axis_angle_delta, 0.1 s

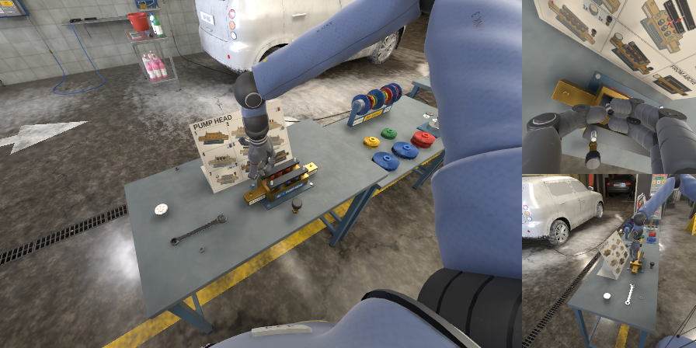R 679 -180 115, 11 -13 -98, 64 -75 17, 3, tips 0 -15 158, 15 11 160, -15 10 160. Base. Head -15 46. Camera 135 -26 695, 67 -18 -72, -26 -97 0

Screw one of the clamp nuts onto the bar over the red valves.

position: 0.0 0.0 -0.2; gripper: 0.0; thumb: 0.0 0.4 -0.3; index: 0.0 -0.4 -0.2; middle: 0.0 -0.4 -0.2
base: 0.0 0.0 0.0
